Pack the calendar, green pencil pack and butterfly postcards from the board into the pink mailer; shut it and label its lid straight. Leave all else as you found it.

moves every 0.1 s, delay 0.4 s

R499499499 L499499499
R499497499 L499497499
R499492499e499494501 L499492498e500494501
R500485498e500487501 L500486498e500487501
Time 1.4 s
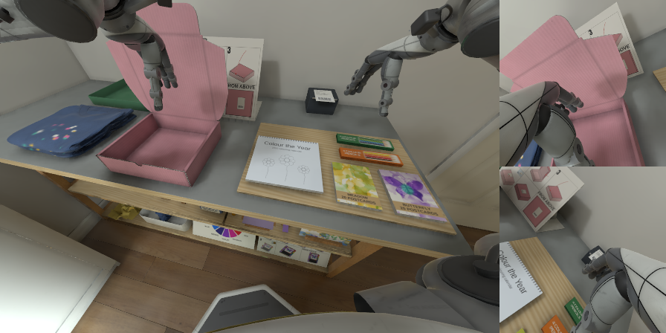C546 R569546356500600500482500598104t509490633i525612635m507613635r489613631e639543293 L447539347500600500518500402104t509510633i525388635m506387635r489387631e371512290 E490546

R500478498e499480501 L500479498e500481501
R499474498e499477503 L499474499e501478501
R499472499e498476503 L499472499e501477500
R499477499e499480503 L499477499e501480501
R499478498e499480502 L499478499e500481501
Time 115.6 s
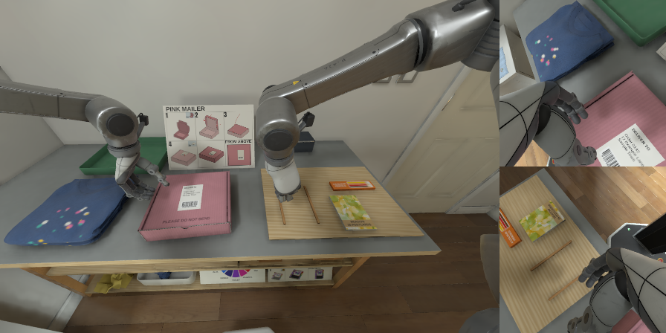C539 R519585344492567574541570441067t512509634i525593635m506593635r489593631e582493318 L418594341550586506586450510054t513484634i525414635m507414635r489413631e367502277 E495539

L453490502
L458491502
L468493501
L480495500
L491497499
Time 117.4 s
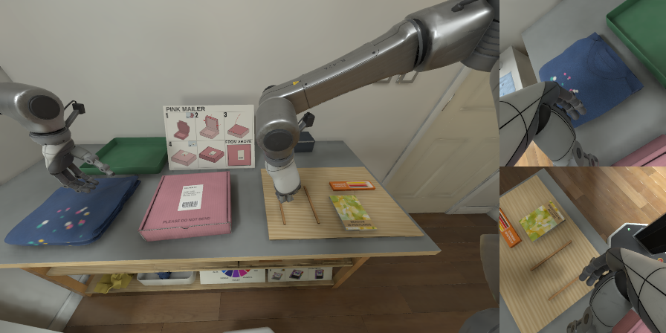C539 R519585344492567574541570441069t512508634i525594635m506594635r489594631e582493318 L381587343550587506586450510069t512492634i525406635m507406635r489406631e355510260 E495539

hold
hold
hold
hold
hold
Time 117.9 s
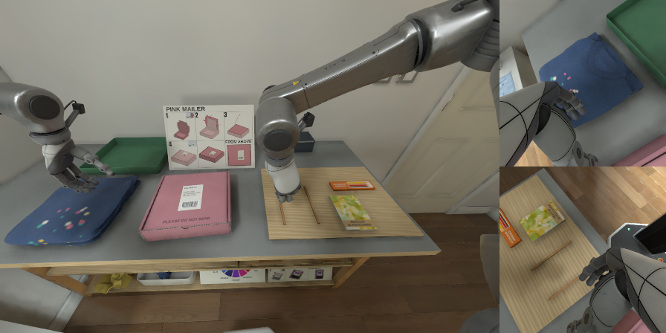C539 R519585344492567574541570441069t512508634i525594635m506594635r489594631e582493318 L381587343550587506586450510069t512492634i525406635m507406635r489406631e355510260 E495539

hold
hold
hold
hold
hold
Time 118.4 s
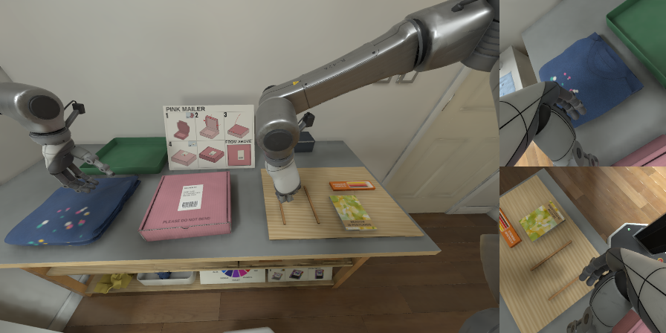C539 R519585344492567574541570441069t512508634i525594635m506594635r489594631e582493318 L381587343550587506586450510069t512492634i525406635m507406635r489406631e355510260 E495539

done
